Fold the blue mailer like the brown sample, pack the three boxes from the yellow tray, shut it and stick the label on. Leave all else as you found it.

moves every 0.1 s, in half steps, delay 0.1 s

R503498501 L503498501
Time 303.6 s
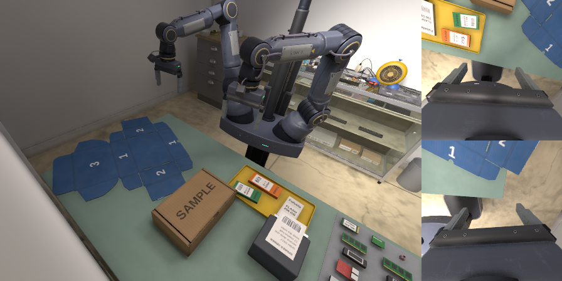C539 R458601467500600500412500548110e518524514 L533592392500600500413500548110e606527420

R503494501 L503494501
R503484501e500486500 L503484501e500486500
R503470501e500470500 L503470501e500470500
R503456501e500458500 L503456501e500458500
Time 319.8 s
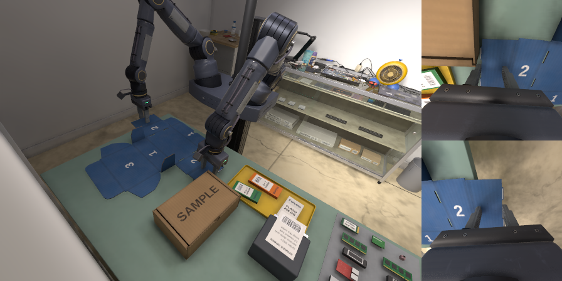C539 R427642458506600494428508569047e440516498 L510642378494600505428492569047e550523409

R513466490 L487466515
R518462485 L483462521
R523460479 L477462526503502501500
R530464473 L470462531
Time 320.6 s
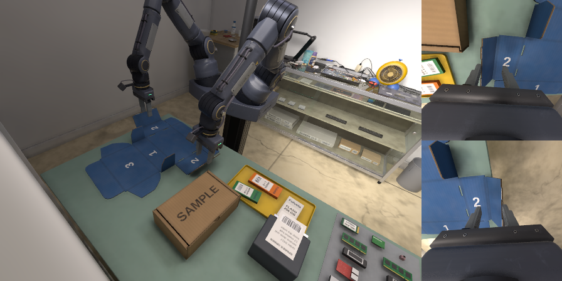C539 R434629451505600495428507570047e448509498 L503629384495600505428493569047e548515416

R505512498 L493512510
R489520514 L512518492
R478530523 L522530481
R478534525 L524534480
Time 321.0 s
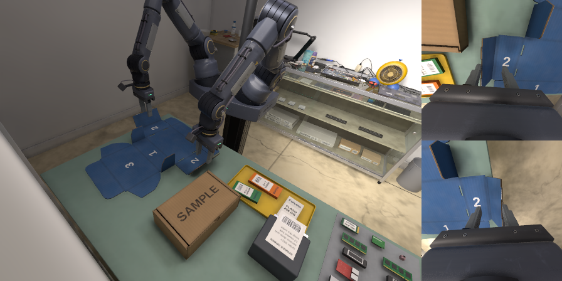C539 R432631454505600495428507569047e446510499 L506632382495600505428493569047e550516414

R479520531 L531520482
R485502544 L543502489
R516486561 L560486521
R556484571 L567484560
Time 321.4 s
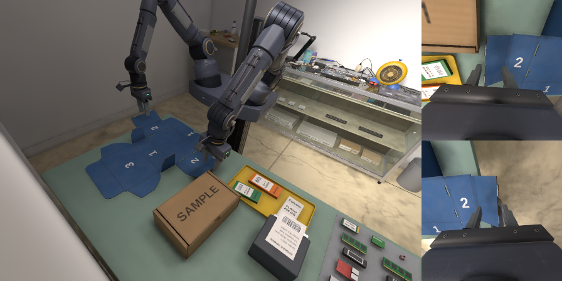C539 R429633462506600494428509569046e444509505 L514634381494600506429491569046e556516413

R581492573 L568492583
R586506560 L556504589
R582522516 L511522583
R577536472 L468536576
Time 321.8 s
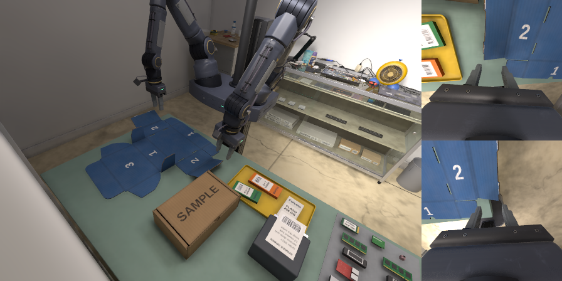C539 R449635472506600493428509569046e450504506 L523635400493600506429491569046e560509419

R563544450 L447544563
R547542454 L453542547
R527534472 L472534526
R511524491 L490524511
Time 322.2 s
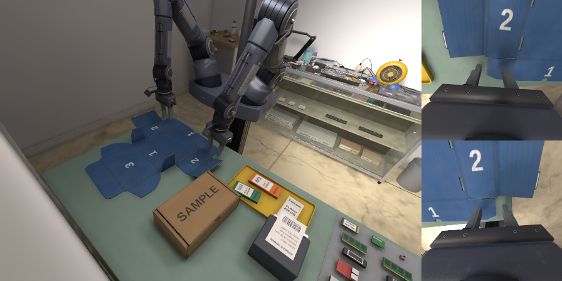C539 R457643464506600494428509569046e454509491 L515643408494600506428491569046e547513419

R502512499 L499512503
R501504502
hold
hold
R505502498 L498502505
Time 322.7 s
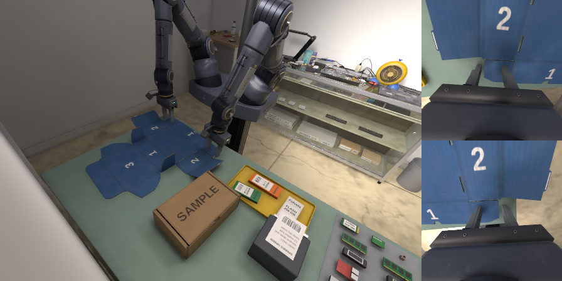C539 R457644464506600494428509569046e454511489 L514644408494600506428491569046e546514418

R511502495 L495502509
R515502493 L492502512
R515500493 L491500515
R512496497 L494496511
